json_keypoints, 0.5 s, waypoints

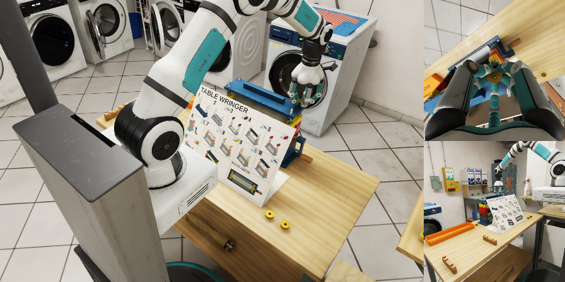R 673 -70 260, 0 0 -100, -100 -8 0, 22, tips 0 -18 146, 18 -5 146, 11 16 146, -11 16 147, -18 -6 146. Base. Camera -221 -429 879, 56 50 -67, 66 -75 -1
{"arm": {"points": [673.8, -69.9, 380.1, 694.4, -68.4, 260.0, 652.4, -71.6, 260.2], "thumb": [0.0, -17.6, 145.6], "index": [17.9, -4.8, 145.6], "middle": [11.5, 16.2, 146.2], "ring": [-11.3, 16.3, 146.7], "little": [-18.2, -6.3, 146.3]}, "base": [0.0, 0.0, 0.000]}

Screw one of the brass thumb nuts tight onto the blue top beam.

{"arm": {"points": [673.8, -69.7, 379.6, 695.8, -65.2, 259.6, 651.6, -74.1, 259.6], "thumb": [0.0, -18.8, 145.7], "index": [19.2, -4.8, 145.9], "middle": [12.7, 17.6, 146.0], "ring": [-12.4, 17.7, 146.4], "little": [-19.3, -6.5, 146.4]}, "base": [-0.1, 0.3, 0.000]}
